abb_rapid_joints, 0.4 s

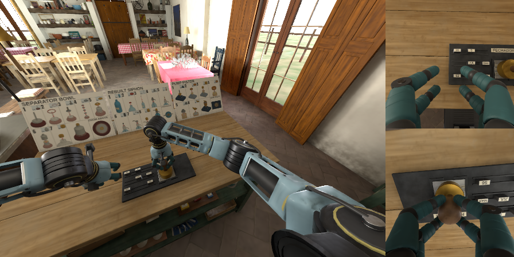R joints 63 14 -64 77 -121 101 149, 519 -44 98, 1 0 -100, 8 100 0, 11, tips 19 -13 129, 19 13 130, -19 13 130, -19 -13 130. L joints 115 48 -120 124 -110 65 -10, 489 162 171, 45 0 -89, 0 -100 0, 33, tips 19 24 131, 19 -24 131, -19 -24 131, -19 24 131. Torso joints 717. Base. Camera 134 -31 608, 72 -29 -63, -38 -93 0
T_ROB_R: MoveAbsJ [63.4,13.6,-63.8,77.2,-120.5,100.8,148.9], vmax, fine, tool0;
T_ROB_R: g_MoveTo 10.7;
T_ROB_R: Set_thumb [18.9,-13.4,129.4];
T_ROB_R: Set_index [18.6,13.5,129.8];
T_ROB_R: Set_middle [-18.6,13.2,129.9];
T_ROB_R: Set_ring [-18.6,-13.3,130.1];
T_ROB_L: MoveAbsJ [115.1,48.4,-120.0,123.7,-110.0,65.1,-9.8], vmax, fine, tool0;
T_ROB_L: g_MoveTo 32.6;
T_ROB_L: Set_thumb [18.6,24.4,131.2];
T_ROB_L: Set_index [18.6,-24.3,131.2];
T_ROB_L: Set_middle [-18.6,-24.0,131.3];
T_ROB_L: Set_ring [-18.6,24.2,131.4];
Set_torso [717.0];
Set_base [0.0,0.0,0.0];

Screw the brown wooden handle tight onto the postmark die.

T_ROB_R: MoveAbsJ [63.7,13.5,-64.0,77.0,-120.1,100.9,147.1], vmax, fine, tool0;
T_ROB_R: g_MoveTo 21.6;
T_ROB_R: Set_thumb [19.2,-19.7,129.7];
T_ROB_R: Set_index [18.6,19.8,130.0];
T_ROB_R: Set_middle [-18.6,20.1,130.1];
T_ROB_R: Set_ring [-18.6,-20.1,130.5];
T_ROB_L: g_MoveTo 32.3;
T_ROB_L: Set_thumb [18.6,24.4,131.3];
T_ROB_L: Set_index [18.6,-24.8,131.3];
T_ROB_L: Set_middle [-18.6,-23.9,131.4];
T_ROB_L: Set_ring [-18.6,24.7,131.4];
Set_base [0.0,0.2,0.0];
